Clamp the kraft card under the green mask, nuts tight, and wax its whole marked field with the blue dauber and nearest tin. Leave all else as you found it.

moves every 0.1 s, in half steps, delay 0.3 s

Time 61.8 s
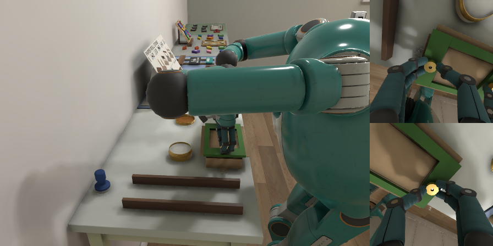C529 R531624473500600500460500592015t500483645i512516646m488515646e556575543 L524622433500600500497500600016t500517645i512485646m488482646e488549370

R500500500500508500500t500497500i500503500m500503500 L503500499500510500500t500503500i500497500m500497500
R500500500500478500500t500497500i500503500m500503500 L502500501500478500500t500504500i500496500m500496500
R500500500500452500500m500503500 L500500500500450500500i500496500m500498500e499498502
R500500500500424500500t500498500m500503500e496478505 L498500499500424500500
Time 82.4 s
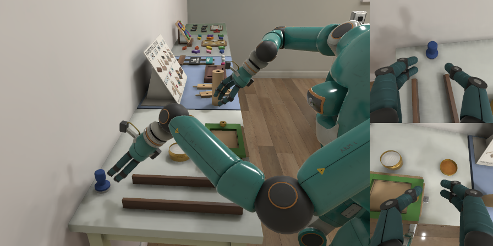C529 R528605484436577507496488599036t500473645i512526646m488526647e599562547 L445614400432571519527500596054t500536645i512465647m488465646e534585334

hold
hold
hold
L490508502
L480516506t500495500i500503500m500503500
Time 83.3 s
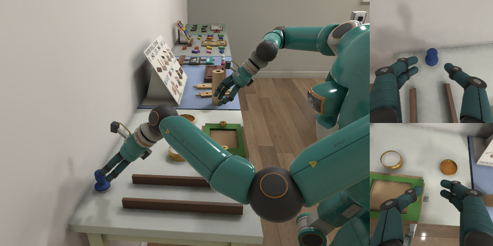C529 R529605484436577507496488599036t500473645i512526646m488526647e599562547 L440616402432571519527500596050t500533646i512466647m488466646e532585339

L478522505
L478522505t500496500i500504500m500504500
L481520507i500505500
L485516504t500495500i500505500m500505500
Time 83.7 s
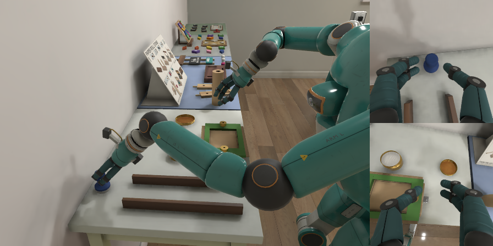C529 R529605484436577507496488599036t500473645i512526646m488526647e599562547 L434622404432571519527500596049t500534645i512468646m488468646e531585345

L492510503t500495500i500505500m500505500
Lt500495500i500505500m500504500
Lt500495500i500505500m500504500
Lt500495500i500505500m500504500
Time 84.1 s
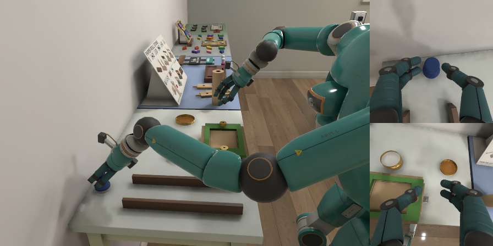C529 R529605484436577507496488599036t500473645i512526646m488526647e599562547 L431625405432571519527500596038t500528645i512473646m488473646e530585349

Lt500495500i500505500m500504500
Lt500495500i500505500m500504500
Lt500495500i500505500m500504500
Lt500501500i500500499m500504500
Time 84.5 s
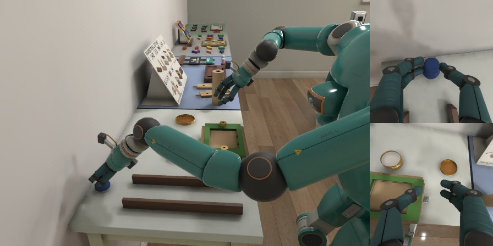C529 R529605484436577507496488599036t500473645i512526646m488526647e599562547 L431625405432571519527500596027t500522645i512479646m488477646e530585349

Lm500504501
Lt500492497i500506498m500503499
Lt500479492i500515496m500511496
Lt500469485i500523491m500519491
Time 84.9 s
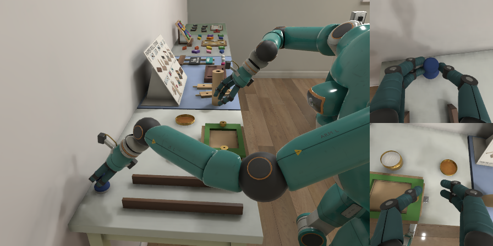C529 R529605484436577507496488599036t500473645i512526646m488526647e599562547 L431625405432571519527500596024t500522646i512480646m488481647e530585349

L500498500t500469484i500525490m500523490
L500486500i500526489
L502472501500502500500
L516452509500506500500e495480482
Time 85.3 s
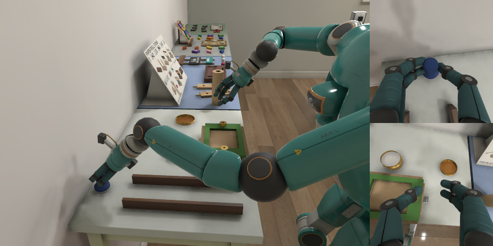C529 R529605484436577507496488599036t500473645i512526646m488526647e599562547 L431625405432571519527500596019t500518645i512481646m488481646e530585349

L533444519500508500500e496482474
L556452537500512500500e501494474
L579476549501514498500
L591484557501516498500
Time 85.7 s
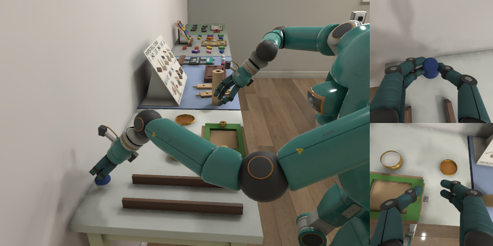C529 R528605484436577507496488599036t500473645i512526646m488526647e599562547 L434616407432571521530500595019t500518645i512481646m488482646e530582345

L594488559501516498500
L593490560500516500500
L593492560500516500500e505512502
L595490561499516497500e503508508
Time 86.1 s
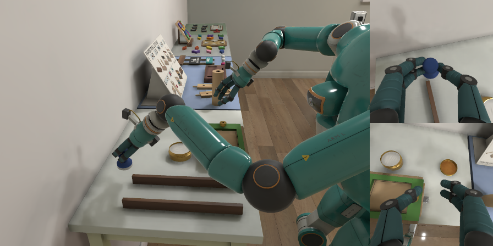C529 R529605484436577507496488599036t500473645i512526646m488526647e599562547 L452612418436571529541500591019t500518645i512481646m488482646e532585342

L592490558499514497500e502508514
L592492558501514498500e502512521
L591494557501516498500e501512522
L577500548501514498500
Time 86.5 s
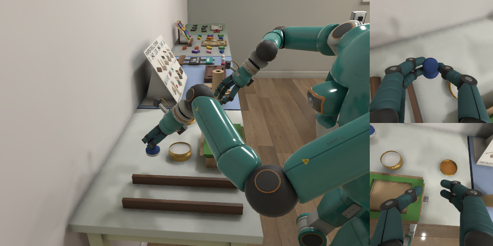C529 R529605484436577507496488599036t500473645i512526646m488526647e599562547 L473610431440572535551500586019t500518645i512481646m488482646e533588343

L558506537500510500500
L534518522500508500500
L514524508
L504518502
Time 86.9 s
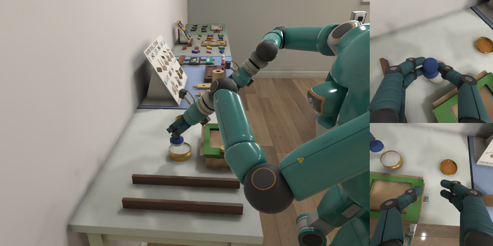C529 R529605484436577507496488599036t500473645i512526646m488526647e599562547 L489610442444572541559500581019t500518645i512481646m488482646e534591348

hold
hold
Lt500472485m500523490
hold
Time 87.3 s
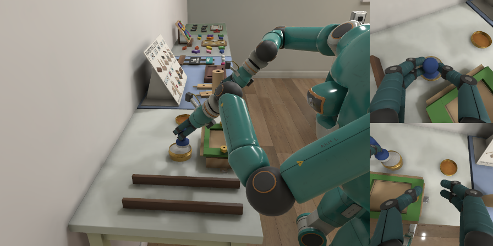C529 R529605484436577507496488599036t500473645i512526646m488526647e599562547 L491613443445572542560500580019t500518645i512481646m488482646e535593348

hold
L495502506498500499500
L491506511496500498500
L490516513494500499500
L492522512
L496522509
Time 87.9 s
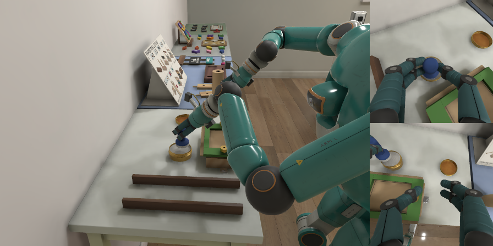C529 R529605484436577507496488599036t500473645i512526646m488526647e599562547 L490614444445573541560500580019t500518645i512481646m488482646e534593350

L499520502
L500516500
L500512500
hold
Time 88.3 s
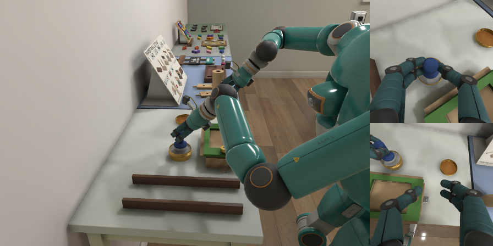C529 R529605484436577507496488599036t500473645i512526646m488526647e599562547 L489619446445574540560502580019t500518645i512481646m488482646e535594352

L500504500
hold
hold
L501494498498502499500e493488497
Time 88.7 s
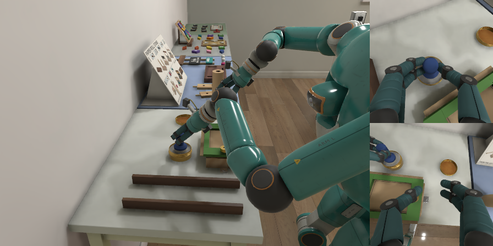C529 R529605484436577507496488599036t500473645i512526646m488526647e599562547 L489620446445573540560502580019t500518645i512481646m488482646e535595352

L503482499498506499500
L509464500498512499500
L523456497499520497500
L543464498501528498500
L556478497500532500500
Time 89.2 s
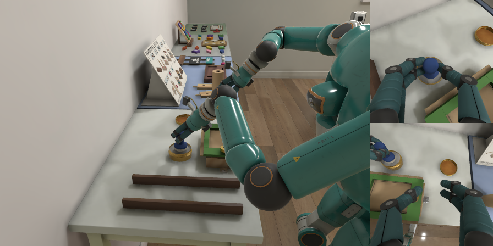C529 R528605484436577507496488599036t500473645i512526646m488526647e599562547 L490616446447574542564503577019t500518645i512481646m488482646e534592351

L563484496500534500500e501492465
L565486497500536500500e501488465
L565486497501536498500
L565486497501536498500
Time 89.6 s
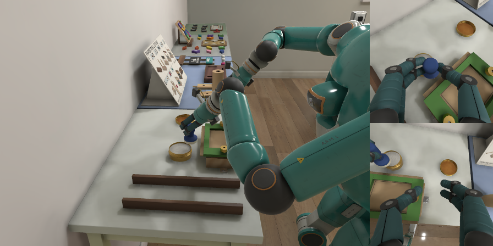C529 R529605484436577507496488599036t500473645i512526646m488526647e599562547 L501610445458574552580503561019t500518645i512481646m488482646e533589344

L565486497501536498500t500472486i500526488m500523489
L565486497500536500500
L564486499500536500500
L560490499500534500500
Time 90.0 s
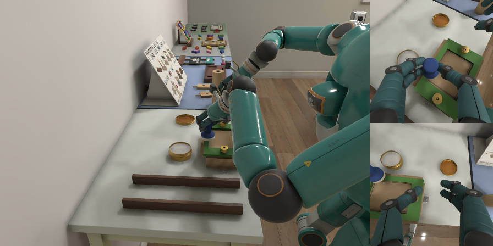C529 R529605484436577507496488599036t500473645i512526646m488526647e599562547 L516607445474574562593502537019t500518645i512481646m488482646e534588338

L549498498501530498500
L538510498501524498500
L522518499502516501500e505504489
L509522500502510501500
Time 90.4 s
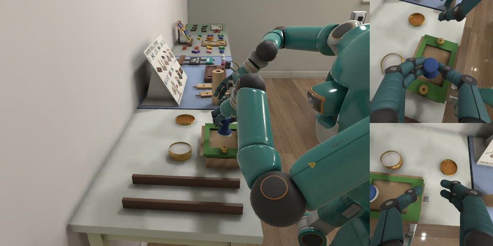C529 R529605484436577507496488599036t500473645i512526646m488526647e599562547 L529606445489574566599502513019t500518645i512481646m488482646e534586335

L500514500
hold
L500500500
hold
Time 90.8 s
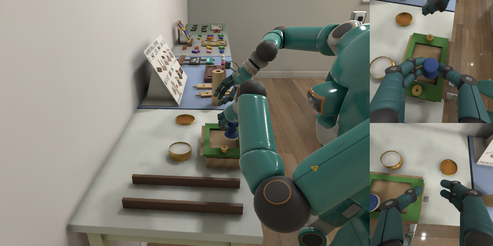C529 R529605484436577507496488599036t500473645i512526646m488526647e599562547 L532609445495574568600502505019t500518645i512481646m488482646e535588334

hold
L498510495
L498520490
L499524488
L501522489
L502520492
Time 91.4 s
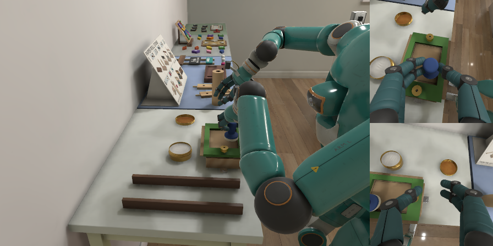C529 R529605484436577507496488599036t500473645i512526646m488526647e599562547 L532611444495574567600502505019t500518645i512481646m488482646e536589332

L502518495
hold
hold
hold
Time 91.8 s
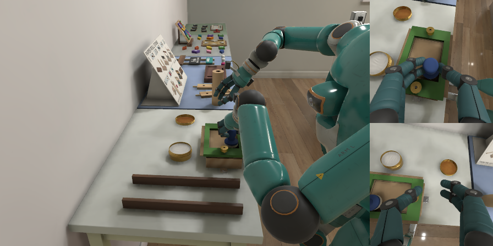C529 R529605484436577507496488599036t500473645i512526646m488526647e599562547 L532615442495574568600502505019t500518645i512481646m488482646e538591330

L501506512
L504506524
L505506537
L504506548
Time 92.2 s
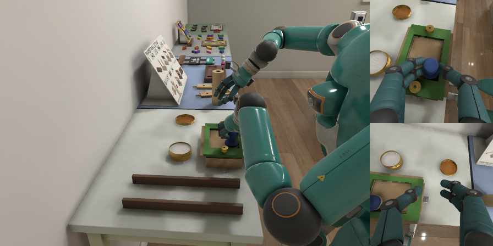C529 R529605484436577507496488599036t500473645i512526646m488526647e599562547 L532616443495573568600502505019t500518645i512481646m488482646e538591331

L505506551
L505506551
L505506551
L504506550
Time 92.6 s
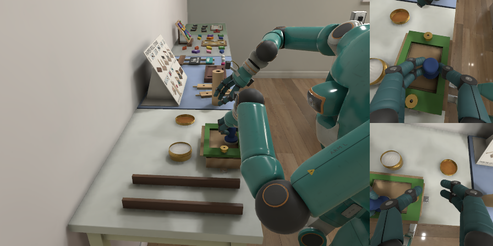C529 R529605484436577507496488599036t500473645i512526646m488526647e599562547 L533616451495573568600502505019t500518645i512481646m488482646e536593340

L495506540
L485506524
L479506502e494490499
L479506484
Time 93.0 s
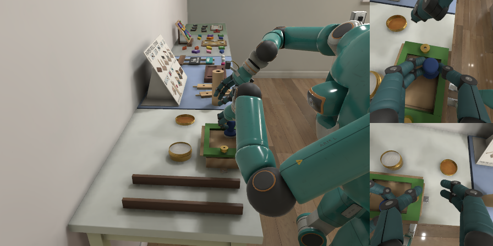C529 R529605484436577507496488599036t500473645i512526646m488526647e599562547 L533616461495573568600502505019t500518645i512482646m488482646e535593350

L483506466
L490506454
L496506447t500473487i500527488
L496506447
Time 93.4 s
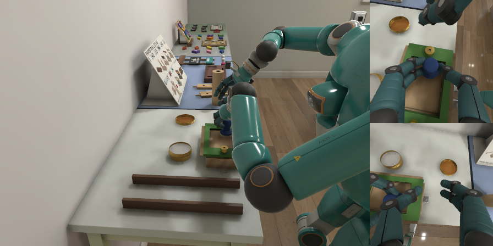C529 R529605484436577507496488599036t500473645i512526646m488526647e599562548 L530616459495573568600502505019t500518645i512481646m488482646e534592347

L493508448
L492508450
L486510458
L481508474m500521491
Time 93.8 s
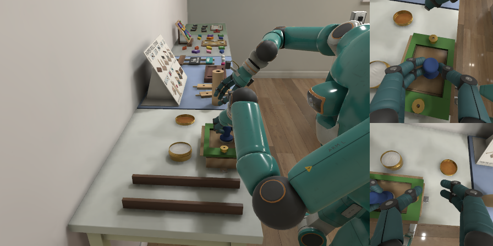C529 R529605484436577507496488599036t500473645i512526646m488526647e599562548 L529616448495573568600502505019t500518645i512482646m488482646e536591336

L477508496
L478508514
L488508532
L497508545
